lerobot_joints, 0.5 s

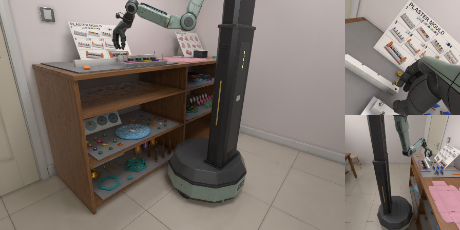R joints -49 14 95 -28 -84 46, 514 371 1004, 1 -1 -100, 100 -1 1, 33, tips 19 30 149, 31 81 150, 8 82 150, -13 48 80. Torso joints 826. Base. Camera -679 1173 1045, 62 -70 -35, -74 -67 2
{"j1.pos": -49.0, "j2.pos": 14.0, "j3.pos": 95.4, "j4.pos": -28.1, "j5.pos": -83.9, "j6.pos": 46.1, "grip.pos": 28, "thumb_x.pos": 19.2, "thumb_y.pos": 30.0, "thumb_z.pos": 148.9, "index_x.pos": 30.7, "index_y.pos": 81.3, "index_z.pos": 149.7, "middle_x.pos": 8.0, "middle_y.pos": 81.9, "middle_z.pos": 150.3, "ring_x.pos": -13.5, "ring_y.pos": 48.3, "ring_z.pos": 79.7, "t1.pos": 826.1, "forward.pos": 0.0, "left.pos": 0.0, "turn_left.pos": 0.0}

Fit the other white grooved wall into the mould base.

{"j1.pos": -52.7, "j2.pos": 27.8, "j3.pos": 71.2, "j4.pos": -28.8, "j5.pos": -75.3, "j6.pos": 52.5, "grip.pos": 28, "thumb_x.pos": 19.2, "thumb_y.pos": 30.1, "thumb_z.pos": 148.9, "index_x.pos": 30.7, "index_y.pos": 82.0, "index_z.pos": 149.7, "middle_x.pos": 8.0, "middle_y.pos": 81.9, "middle_z.pos": 150.3, "ring_x.pos": -13.5, "ring_y.pos": 48.3, "ring_z.pos": 79.8, "t1.pos": 826.1, "forward.pos": 0.0, "left.pos": 0.0, "turn_left.pos": 0.0}
